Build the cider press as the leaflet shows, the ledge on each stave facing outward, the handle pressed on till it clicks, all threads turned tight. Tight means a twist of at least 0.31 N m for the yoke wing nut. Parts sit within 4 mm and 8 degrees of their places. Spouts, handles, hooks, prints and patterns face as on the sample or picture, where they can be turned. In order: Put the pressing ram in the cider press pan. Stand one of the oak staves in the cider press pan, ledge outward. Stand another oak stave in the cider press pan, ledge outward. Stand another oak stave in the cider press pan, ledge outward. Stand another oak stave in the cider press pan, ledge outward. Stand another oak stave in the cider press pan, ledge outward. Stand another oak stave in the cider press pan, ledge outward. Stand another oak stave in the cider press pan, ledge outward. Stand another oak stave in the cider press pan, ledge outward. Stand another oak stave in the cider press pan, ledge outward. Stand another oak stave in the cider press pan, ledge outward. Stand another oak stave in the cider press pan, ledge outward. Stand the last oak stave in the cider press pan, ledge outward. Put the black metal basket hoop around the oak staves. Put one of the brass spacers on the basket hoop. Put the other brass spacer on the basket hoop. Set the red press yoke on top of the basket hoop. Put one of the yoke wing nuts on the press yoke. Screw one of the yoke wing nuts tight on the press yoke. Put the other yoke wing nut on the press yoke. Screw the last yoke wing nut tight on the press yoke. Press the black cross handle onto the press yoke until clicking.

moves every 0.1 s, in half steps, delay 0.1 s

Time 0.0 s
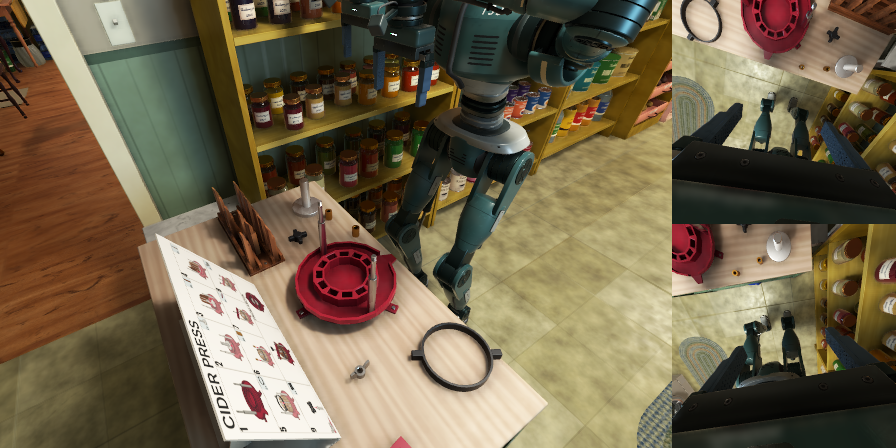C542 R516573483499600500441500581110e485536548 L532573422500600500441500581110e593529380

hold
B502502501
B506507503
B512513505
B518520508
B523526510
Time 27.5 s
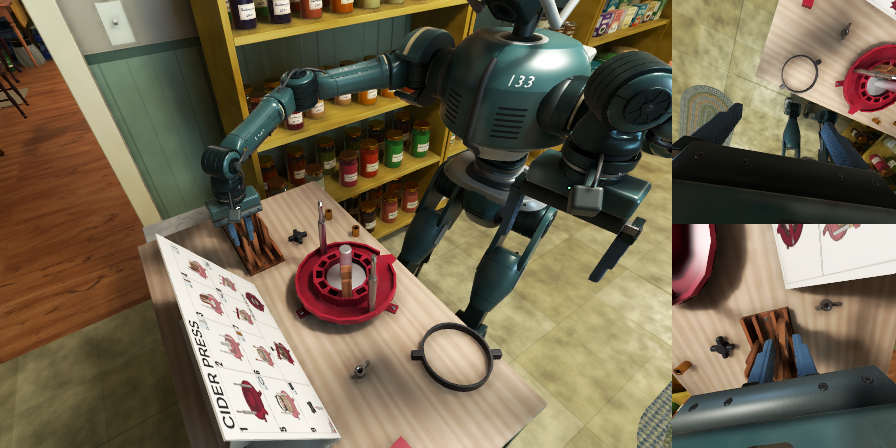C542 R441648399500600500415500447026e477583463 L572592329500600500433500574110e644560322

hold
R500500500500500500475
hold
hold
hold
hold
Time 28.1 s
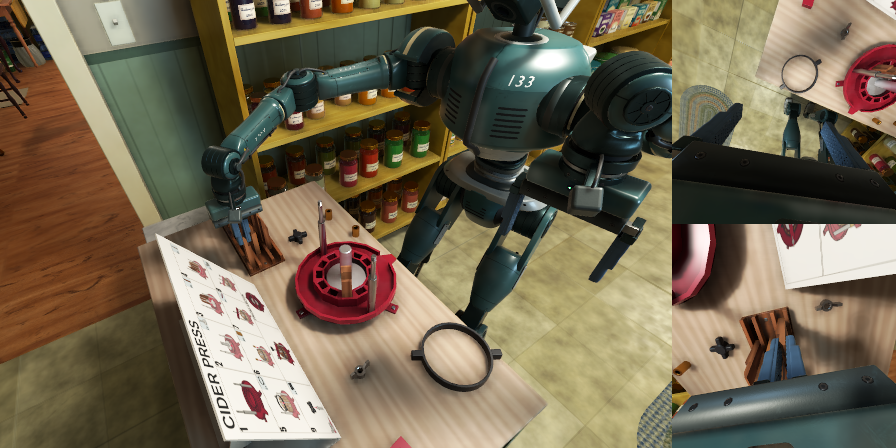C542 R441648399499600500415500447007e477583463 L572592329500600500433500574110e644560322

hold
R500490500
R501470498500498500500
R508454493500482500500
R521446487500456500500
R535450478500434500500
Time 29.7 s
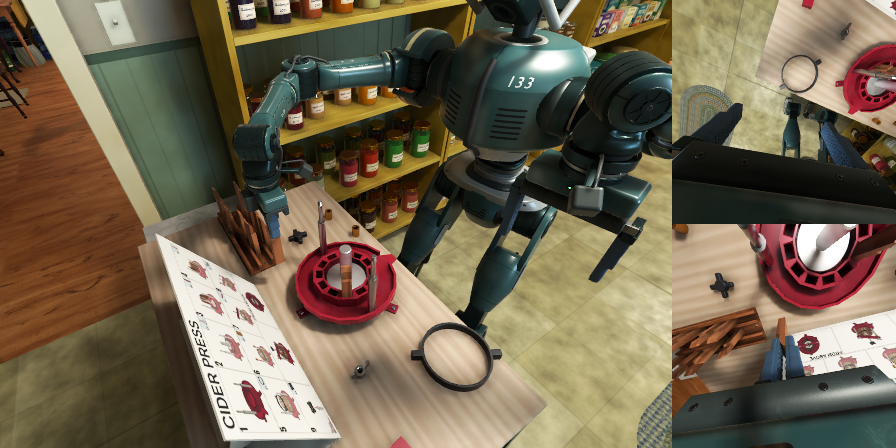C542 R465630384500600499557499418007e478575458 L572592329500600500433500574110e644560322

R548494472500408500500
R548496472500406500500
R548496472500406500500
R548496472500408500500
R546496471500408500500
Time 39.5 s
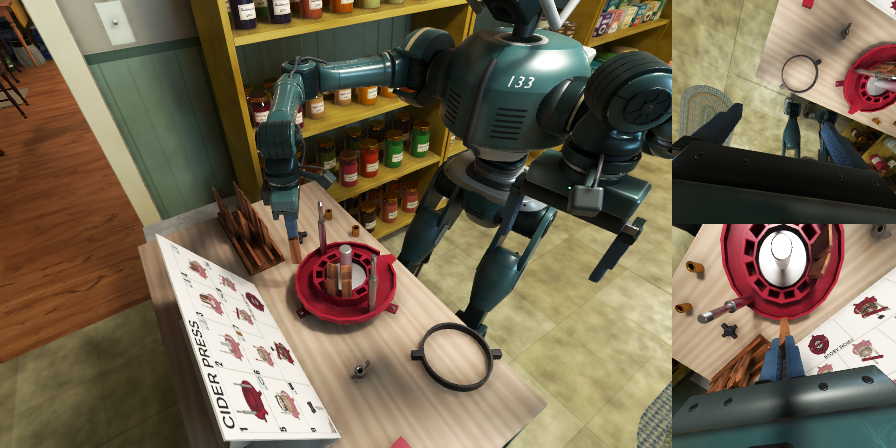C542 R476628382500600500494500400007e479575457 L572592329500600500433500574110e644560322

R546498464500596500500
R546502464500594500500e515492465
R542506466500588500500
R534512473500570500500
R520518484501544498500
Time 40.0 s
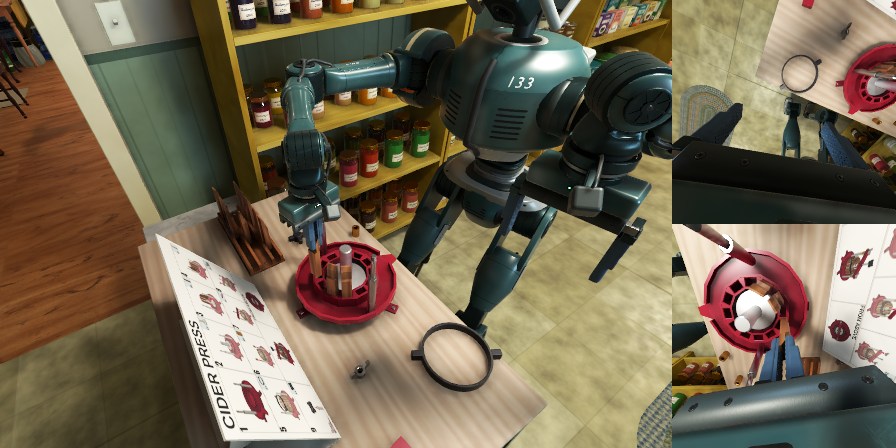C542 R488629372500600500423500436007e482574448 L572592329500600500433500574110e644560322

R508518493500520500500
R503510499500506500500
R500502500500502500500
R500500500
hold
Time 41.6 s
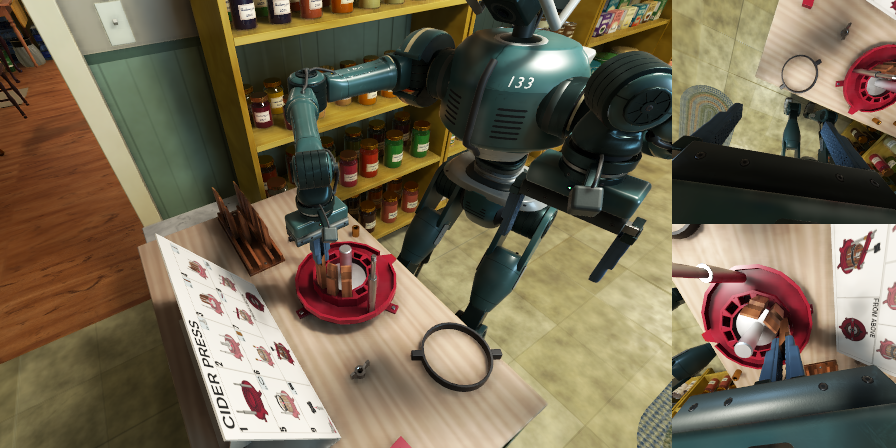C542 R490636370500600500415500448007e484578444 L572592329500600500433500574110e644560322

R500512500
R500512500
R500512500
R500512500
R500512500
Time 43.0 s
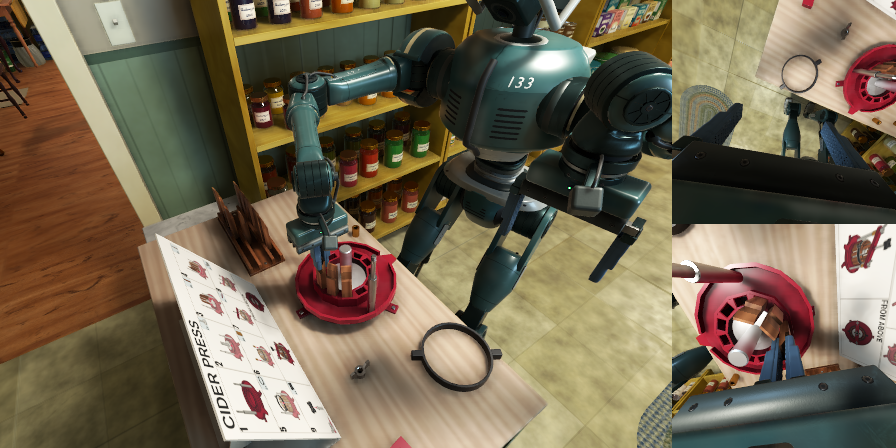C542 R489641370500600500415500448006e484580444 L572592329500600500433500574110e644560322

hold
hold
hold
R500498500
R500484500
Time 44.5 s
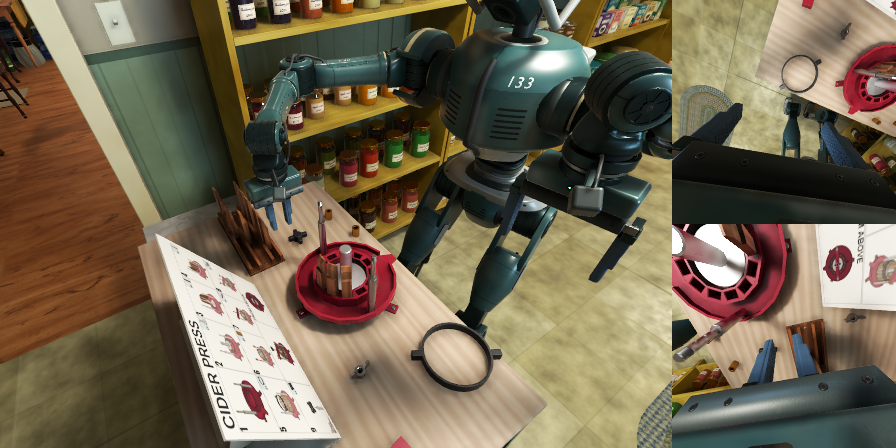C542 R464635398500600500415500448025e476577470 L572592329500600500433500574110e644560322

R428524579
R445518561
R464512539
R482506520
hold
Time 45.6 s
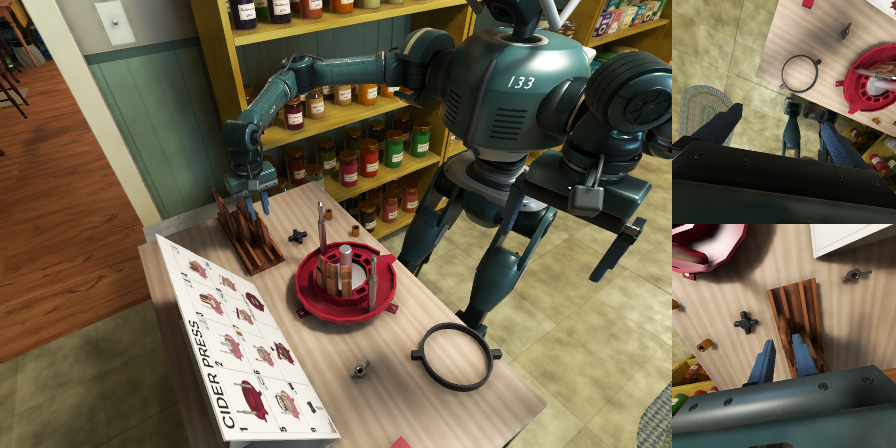C542 R449643415500600500415500448025e475581484 L572592329500600500433500574110e644560322

R501524498
hold
hold
hold
R500500500500500500475
hold
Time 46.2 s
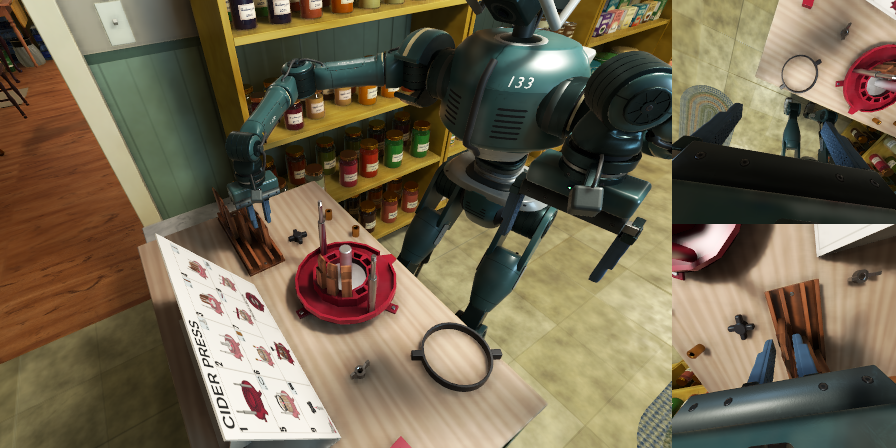C542 R449649415500600500415499447025e475583484 L572592329500600500433500574110e644560322

hold
hold
hold
hold
R500488500
R500468500e498482499
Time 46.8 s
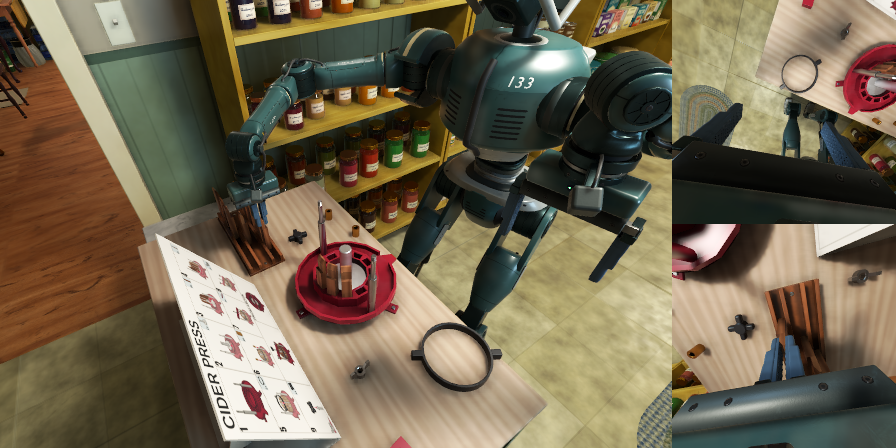C542 R449649415500600500415500447007e475583484 L572592329500600500433500574110e644560322

R506444494500488500500e497472496
R516430484500468500500e498468492
R527430472500444500500
R540442461500424500500
R548460456501410498500
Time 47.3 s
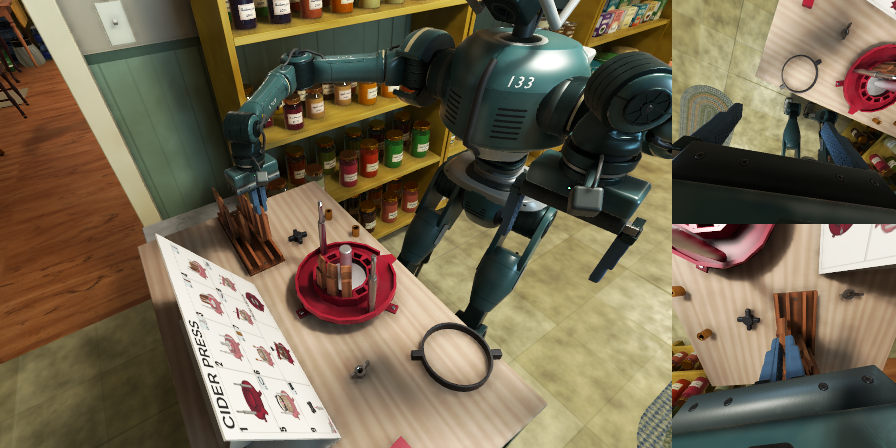C542 R452635411499600499429499430007e475577483 L572592329500600500433500574110e644560322

R549474454500406500500
R549484454500404500500
R549490454500406500500
R550492452500406500500
R549496454500406500500
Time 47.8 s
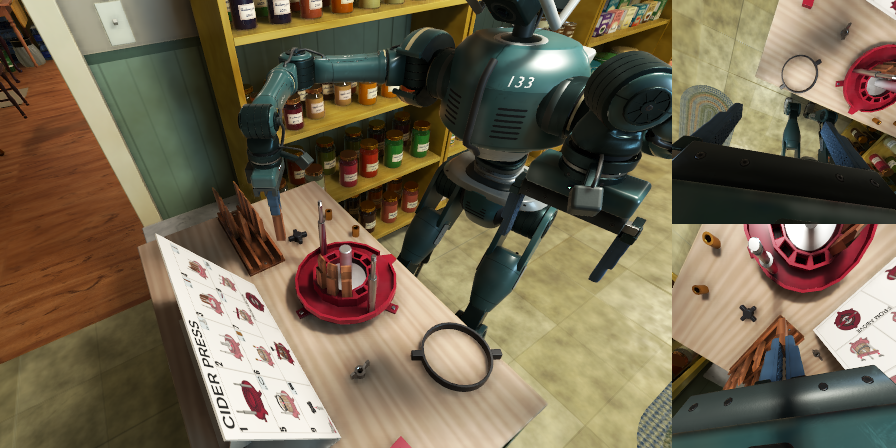C542 R466628398500600500513500401007e476575471 L572592329500600500433500574110e644560322

R549498454500404500500
R549500454500404500500
R549502454498406499500e509496455
R549504454498404499500
R545506457500408500500
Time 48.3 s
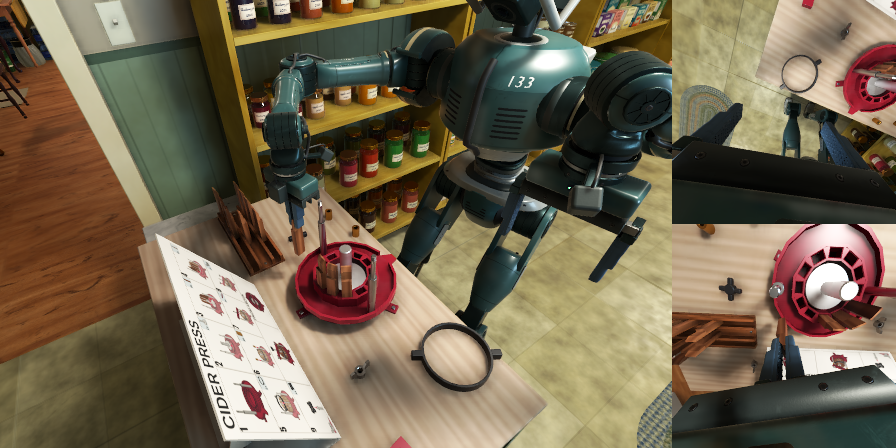C542 R478627387500600500579500439007e477575462 L572592329500600500433500574110e644560322

R543510460500416500500
R534514469500434500500
R521518480498458499500
R507516492498482499500
R503508499500494500500
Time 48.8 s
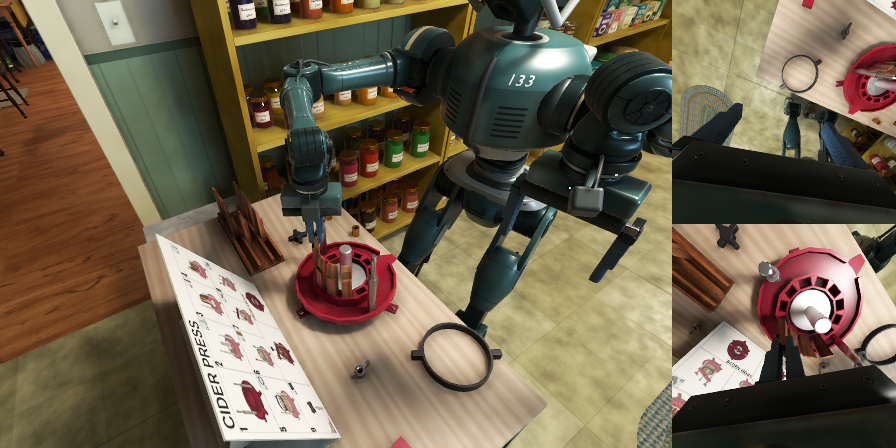C542 R487630378500600500600500500007e480576452 L572592329500600500433500574110e644559322

R500502500
hold
R500500500
R500502500
R499508502
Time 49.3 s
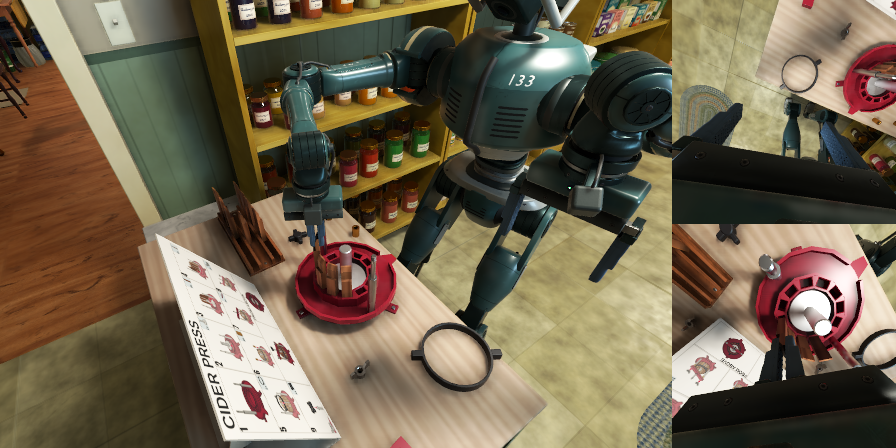C542 R488631378500600500600500503007e480577452 L572592329500600500433500574110e644559322

R497512501
R497512501
R498510499
R500510500
R500512500
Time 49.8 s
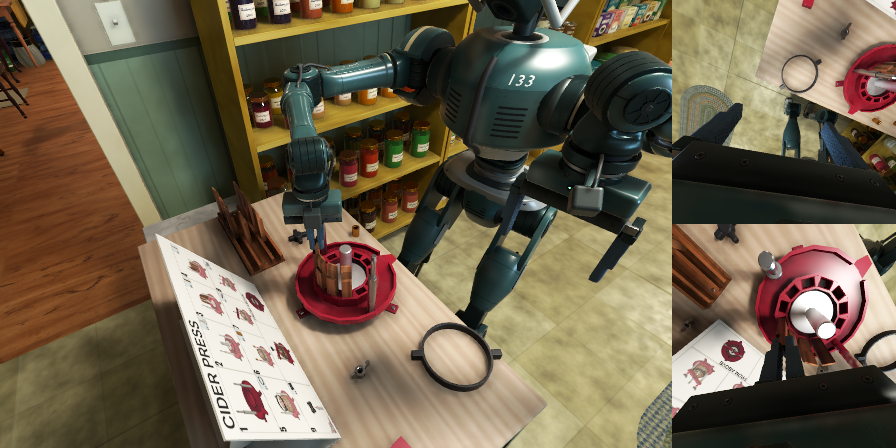C542 R487634378500600500600500503007e480578452 L572592329500600500433500574110e644559322

R500512500
R500512500
R500512500
R500512500
R500512500
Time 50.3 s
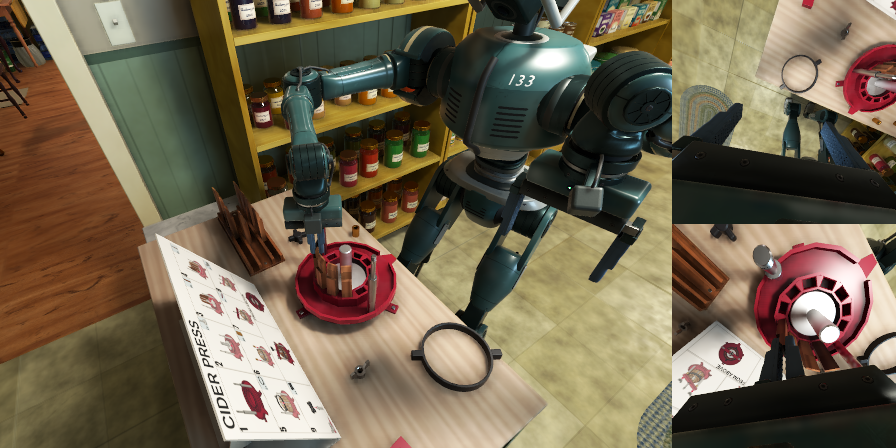C542 R487637378500600500600500503007e480579452 L572592329500600500433500574110e644559322

R500512500
R500512500
R500512500
R500512500
R500508500
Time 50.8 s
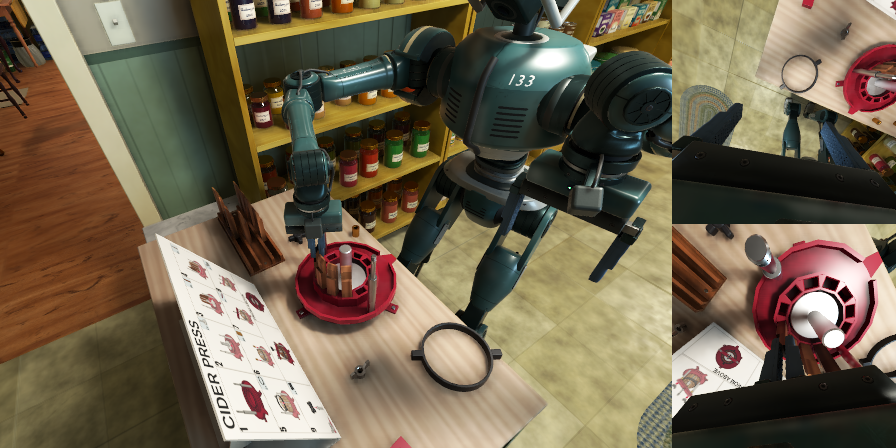C542 R487641378500600500600500503007e480581452 L572592329500600500433500574110e644559322

hold
hold
R500504500500500500519
hold
hold
hold
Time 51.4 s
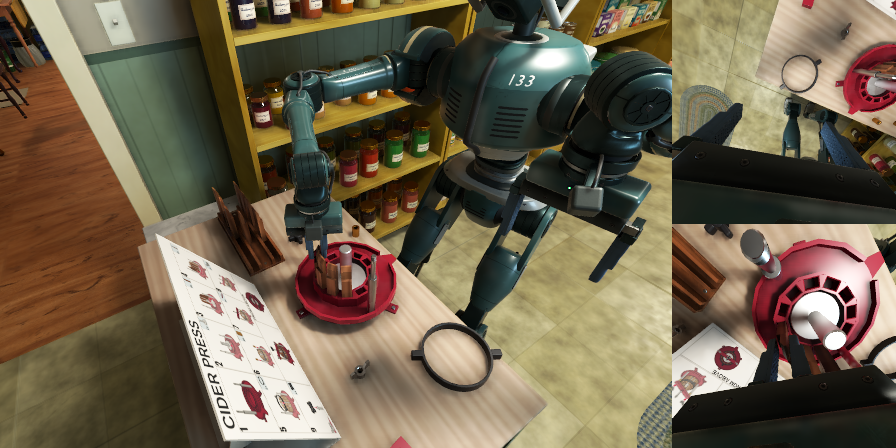C542 R487641378500600500600500503021e481581452 L572592329500600500433500574110e644559322

R500494500
R499480502
R496462503500498500500
R488448514500494500500
R474444526500490500500
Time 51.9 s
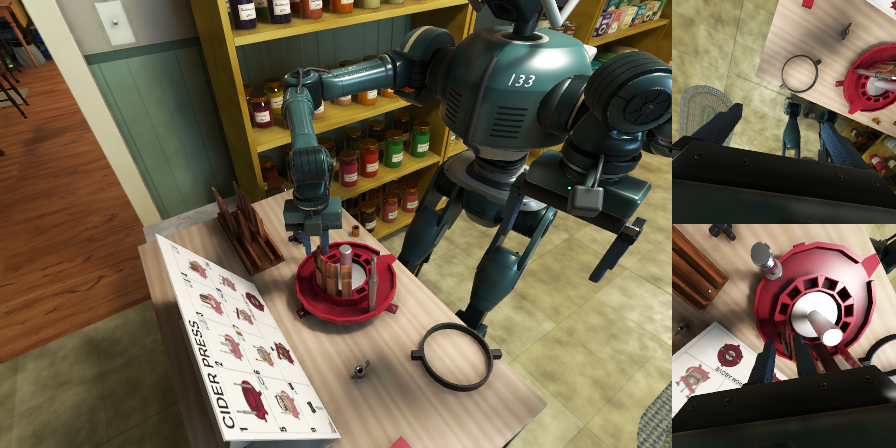C542 R487638378500600500600500503026e480580452 L572592329500600500433500574110e644559322

R452458549500482500500
R435478567500474500500
R423498580500470500500
R419510583500466500500
R417516586501466498500
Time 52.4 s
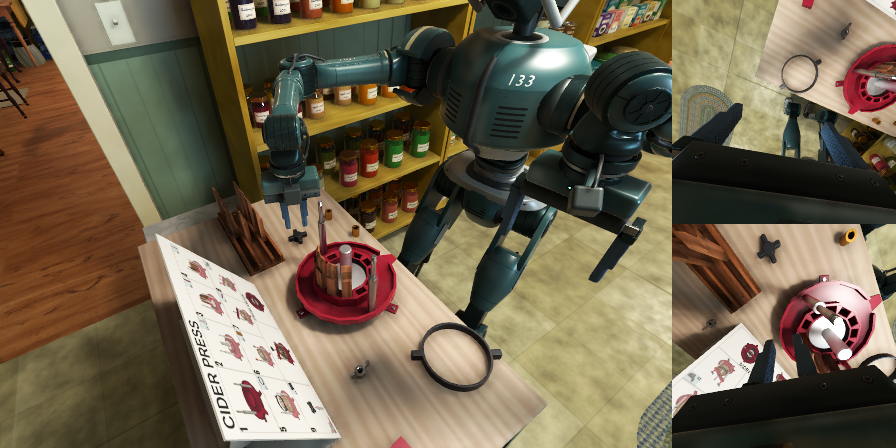C542 R474629392500600499598501521026e476576467 L572592329500600500433500574110e644559322

R417518586503466499500
R418518585502466501500
R419520583500466500500
R431522574500472500500
R445526556500478500500
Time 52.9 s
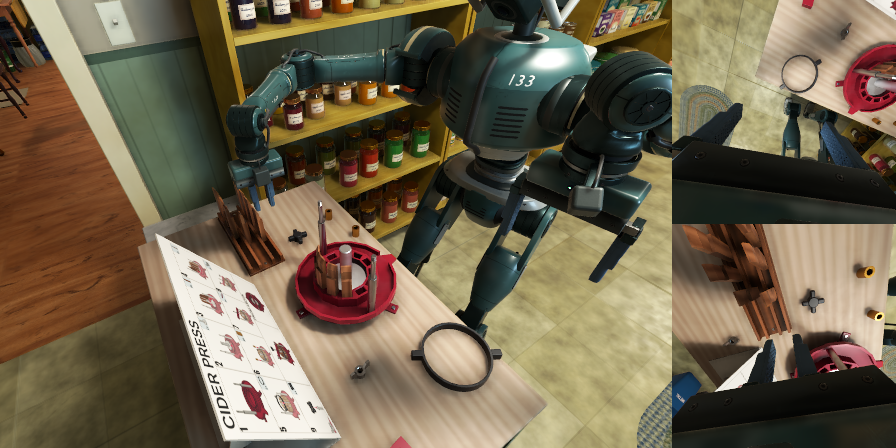C542 R452633414500600500587500550026e475578485 L572592329500600500433500574110e644559322

R467528534502486501500
R484526516502492501500
R494516506
hold
R501500498
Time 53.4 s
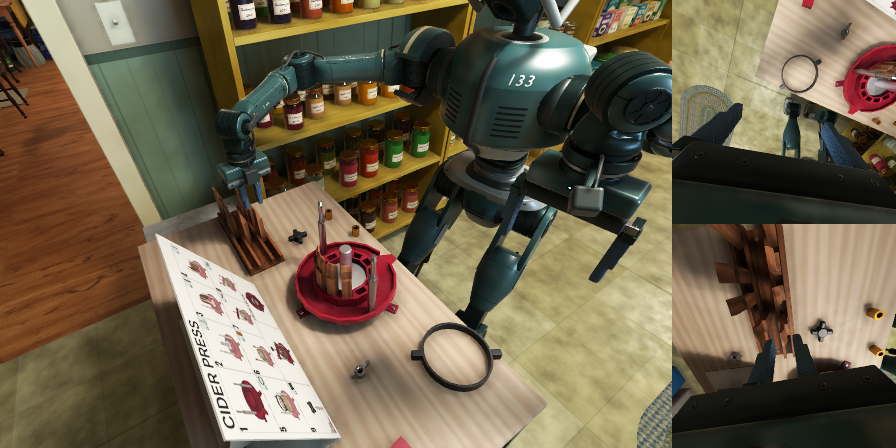C542 R444640423500600500580500560026e476580490 L572592329500600500433500574110e644559322

hold
hold
R500502500
R500518500
R500534500
R500542500498500499500
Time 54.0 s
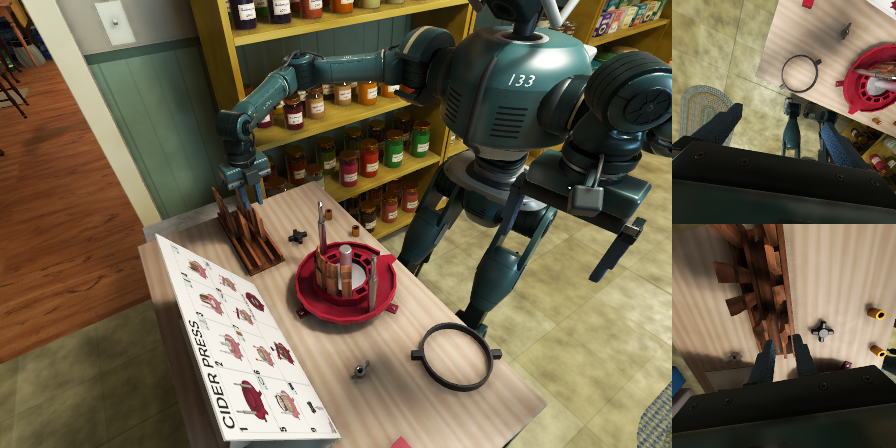C542 R444641423500600500580500560026e476581490 L572592329500600500433500574110e644559322

R500538500497500501500
R500524500
Re498494499
hold
hold
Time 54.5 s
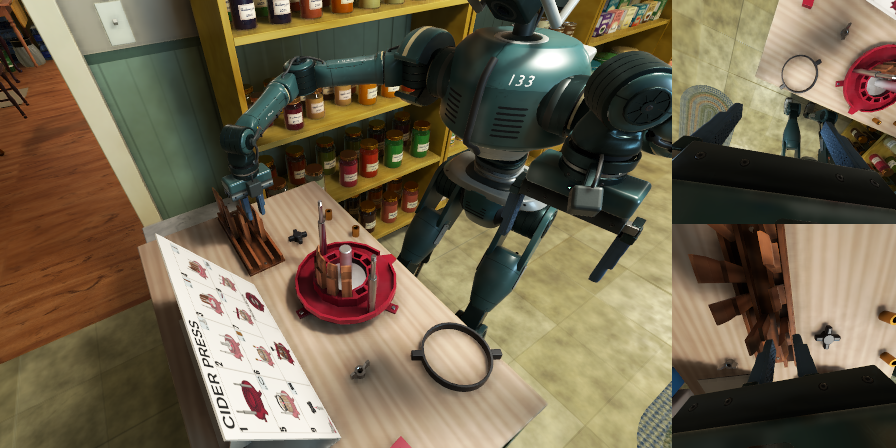C542 R444649423500600499580500560026e476583490 L572592330500600500433500574110e644560322

hold
R500500500500500500475 L500500500501500498500
hold
R500500500
hold
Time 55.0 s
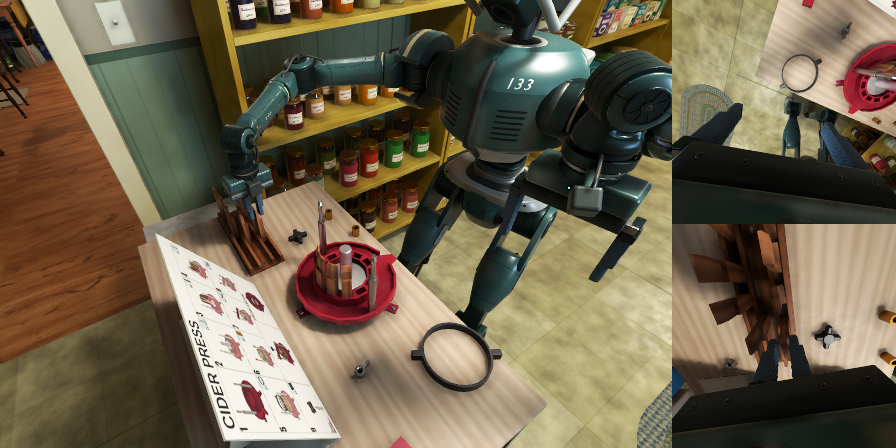C542 R444648423500600499580501560012e476583490 L572592329500600500433500574110e643560322

hold
hold
R500496500
R500480500
R501458498500498500500
R508436493500488500500
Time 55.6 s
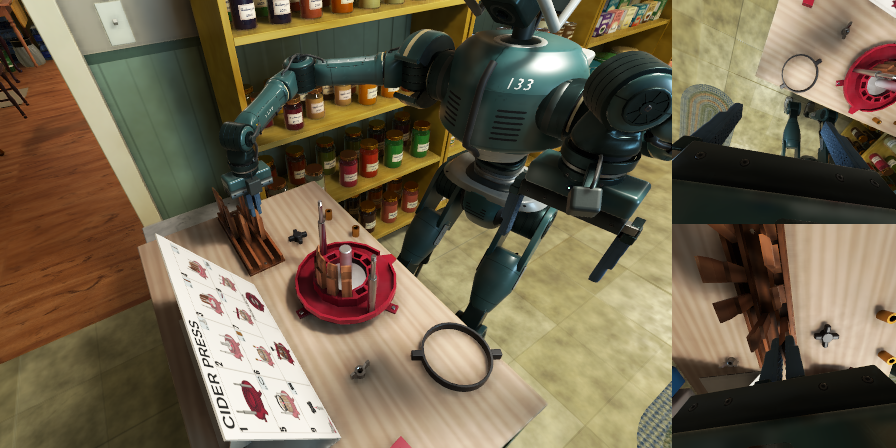C542 R444646423500600499580501560007e476582490 L572592329500600500433500574110e643560322

R519422483500474500500
R538428469500452500500
R556444454500432500500
R564466447503418499500
R569484443501412498500
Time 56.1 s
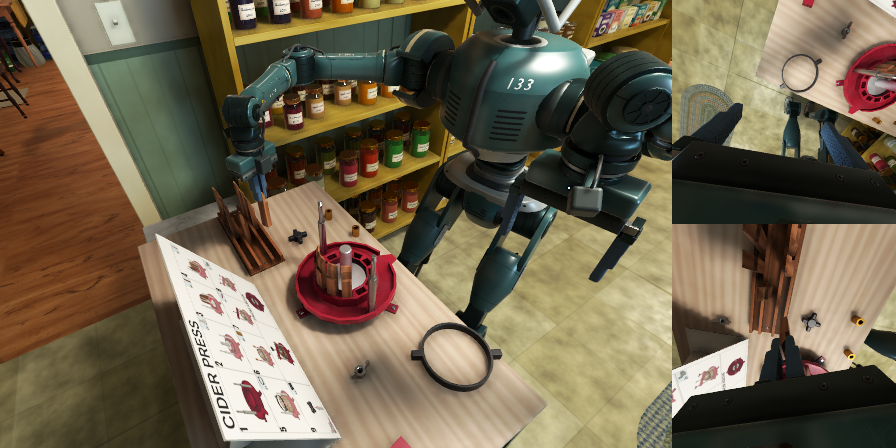C542 R453629415500600499550501587007e475576488 L572592329500600500433500574110e643560322

R572494442500410500500
R572498442500408500500
R571498444501408498500
R572498442501408498500e504496445
R572498442498410499500e506492444
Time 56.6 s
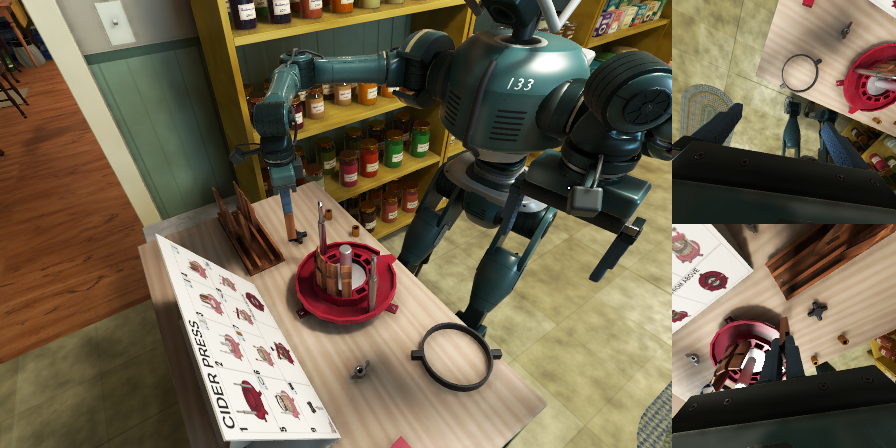C542 R474627398500600501462499592007e475576472 L572592329500600500433500574110e643560322

R570500441498412499500
R561508449500420500500
R551512458500434500500
R533520475498456499500
R517522487498478499500
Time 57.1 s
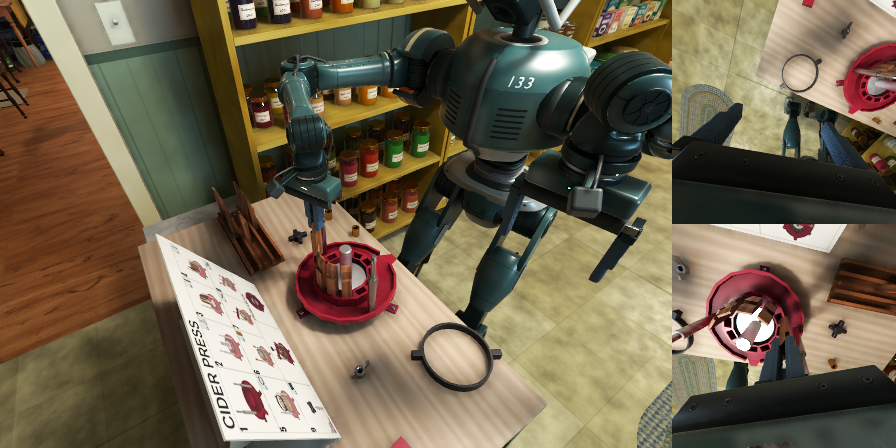C542 R488629386500600500415500552007e477576461 L572592329500600500433500574110e643560322

R505514496500492500500
R503506499
hold
R500500500
hold
R500504500
R500510500
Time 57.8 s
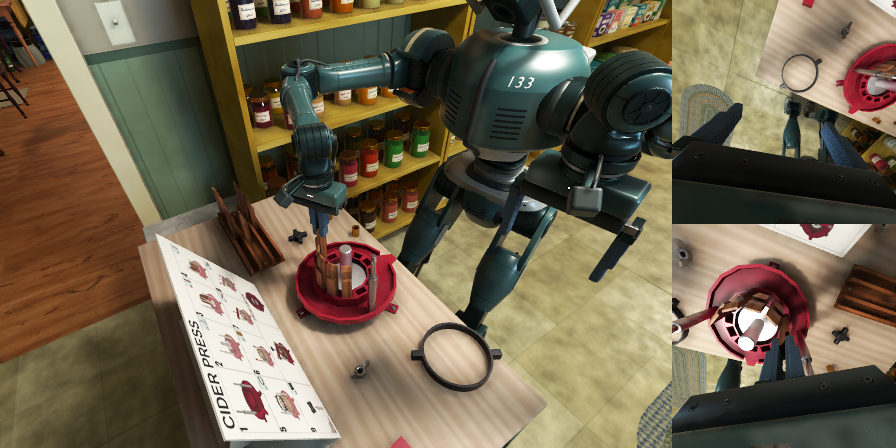C542 R489632386500600500412500547007e478577459 L572592329500600500433500574110e643560322

R498512499
R499512497
R501512498
R500512500
R500510500
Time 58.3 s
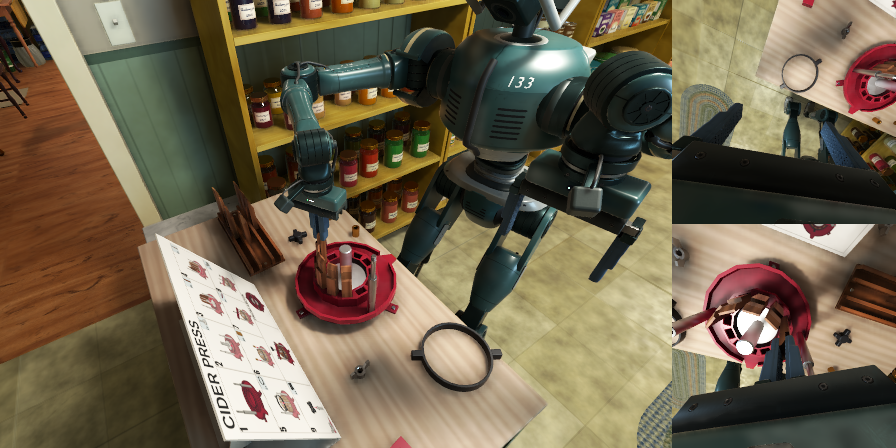C542 R489635385500600500412500547007e478579459 L572592329500600500433500574110e643560322

R500512500
R500512500
R500512500
R500512500
R500512500
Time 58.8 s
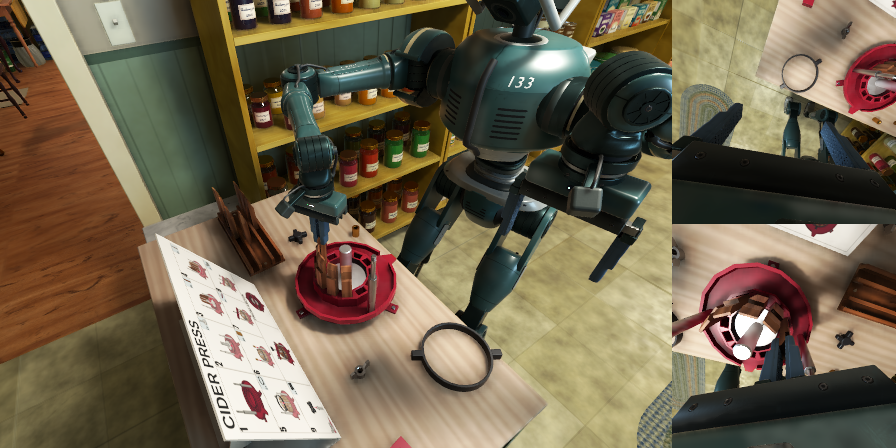C542 R489637385500600500412500547007e478580459 L572592329500600500433500574110e643560322

R500512500
R500510500
R500510500
R500510500
R500508500
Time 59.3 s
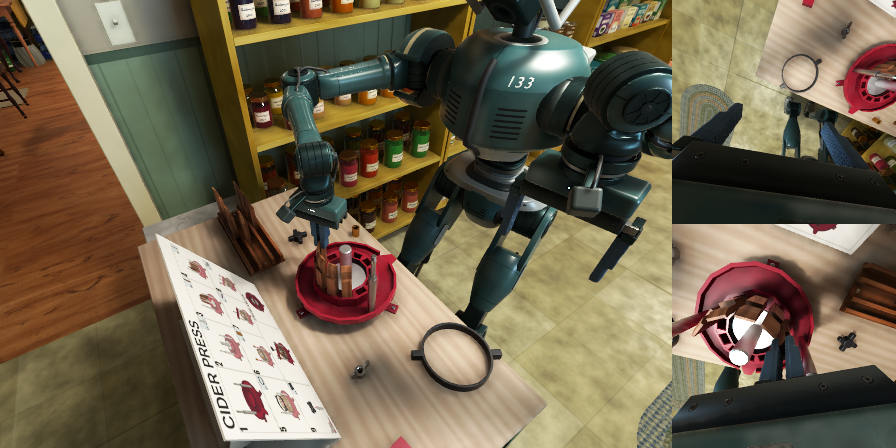C542 R489640385500600500412500547007e478581459 L572592329500600500433500574110e643560322

hold
hold
R500500500
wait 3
R500500500500500500519
hold
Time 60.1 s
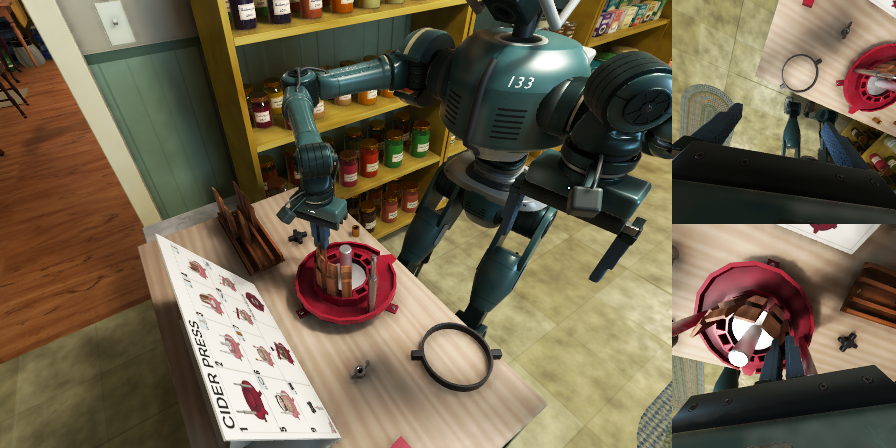C542 R489641385500600500412500547007e478582459 L572592329500600500433500574110e643560322

hold
hold
R500498500
R500484500
R497464501
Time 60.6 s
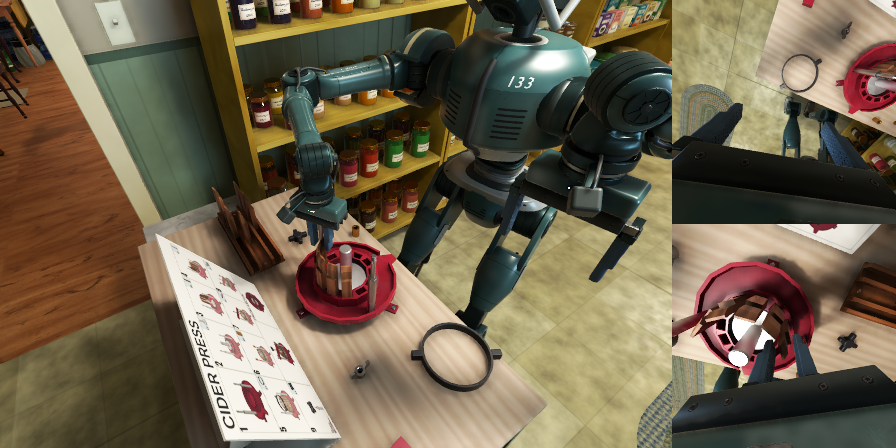C542 R489640385500600500412500547026e478581459 L572592329500600500433500574110e643560322

R491446504500508500500
R482440511500518500500
R464458523500540500500
R445484536500562500500
R429504545500578500500
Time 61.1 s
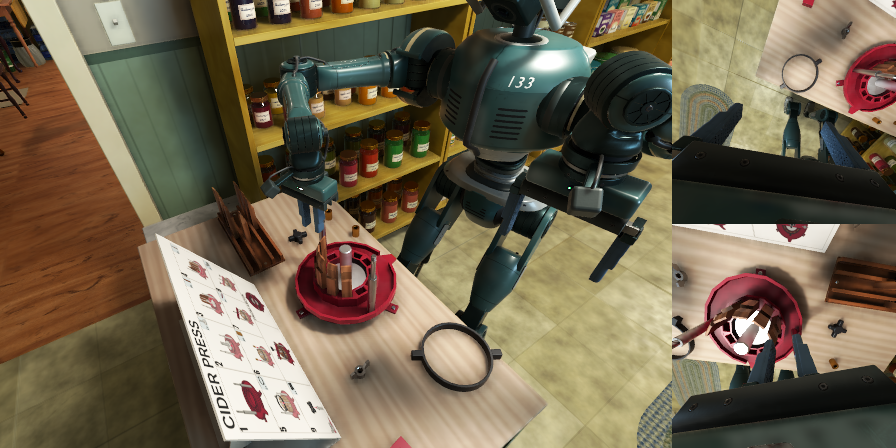C542 R484629389500600500424500564026e477576462 L572592329500600500433500574110e643560322

R419516551500588500500
R417520554500594500500
R416522556500594500500
R414522555500594500500
R415522553502594501500
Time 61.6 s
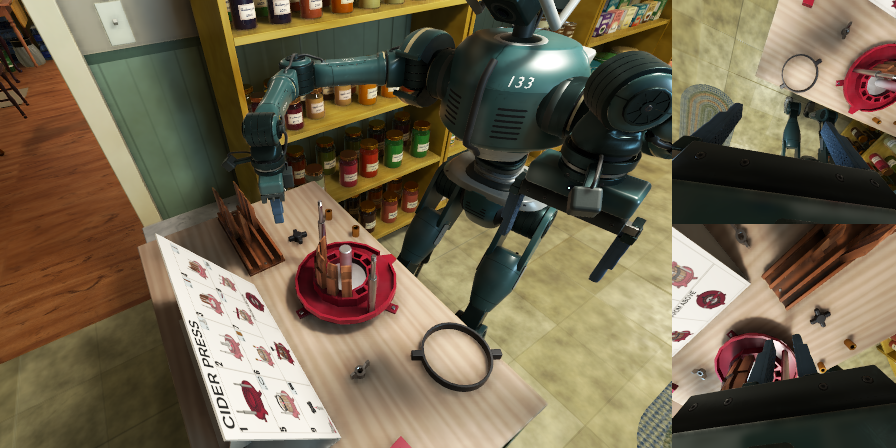C542 R462633403500600500495500600026e475578475 L572592329500600500433500574110e643560322

R417520554502594501500
R417520554501592503500e500500528
R421518550499586502500
R430516543499578502500
R446514534500560500500
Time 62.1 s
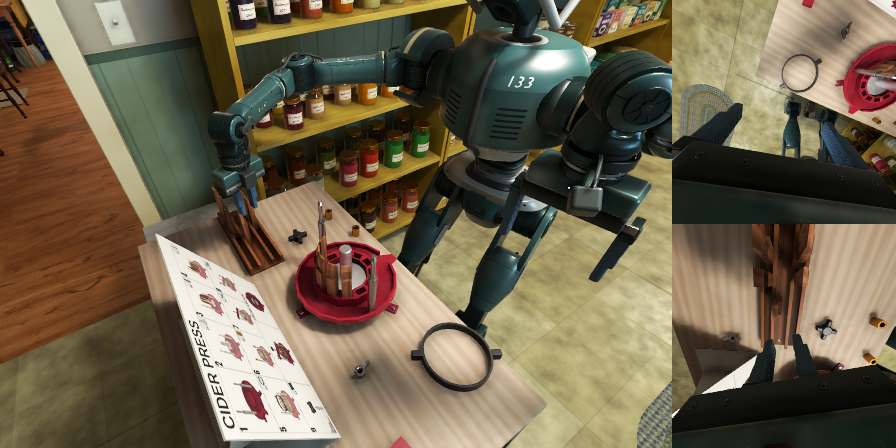C542 R441638416500600500570500571026e475580482 L572592329500600500433500574110e643560322

R464510523502540501500
R482504511502520501500
R495502504
hold
R500500500499500502500
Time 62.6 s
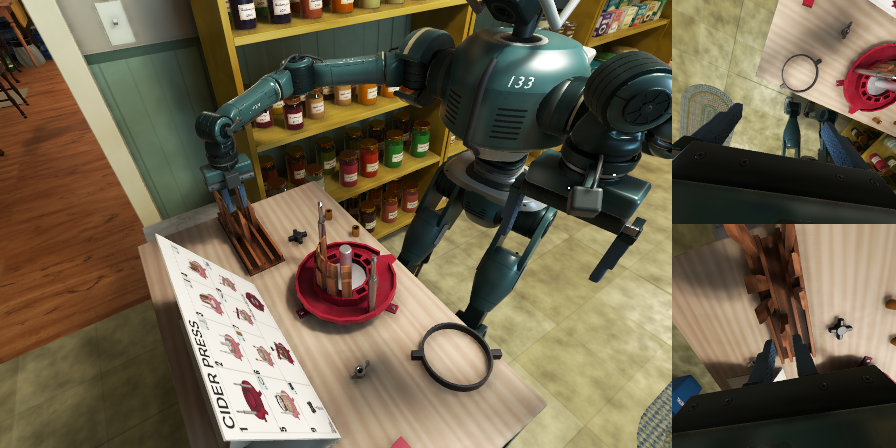C542 R434640421500600500586500551026e475581483 L572592329500600500433500574110e643560322

hold
hold
R501516498
R503534499501498498500
R503542499
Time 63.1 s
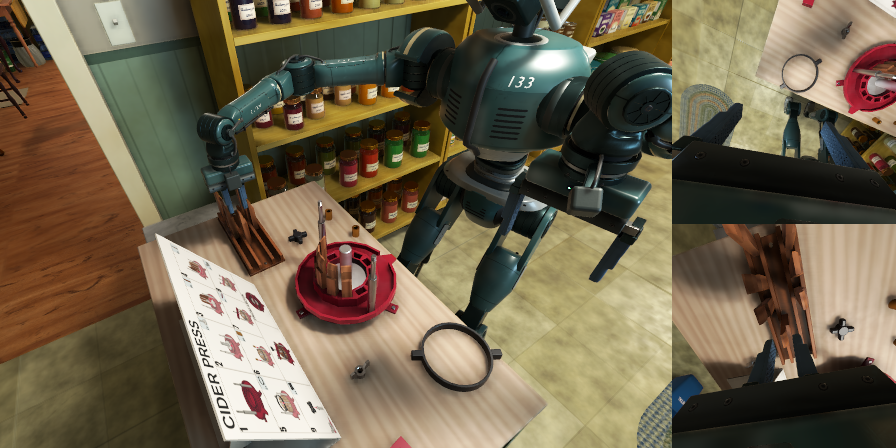C542 R435642421499600500586500551026e475581483 L572592329500600500433500574110e643560322

R501536498
R501522498
hold
hold
hold
R500500500498500499475
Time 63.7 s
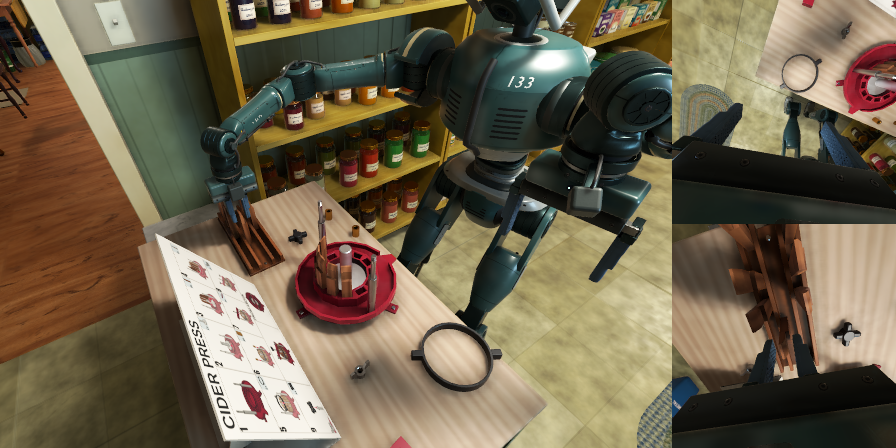C542 R435648420500600500586500552026e475584482 L572592329500600500433500574110e643560322

hold
R499500502500500500500
hold
hold
hold
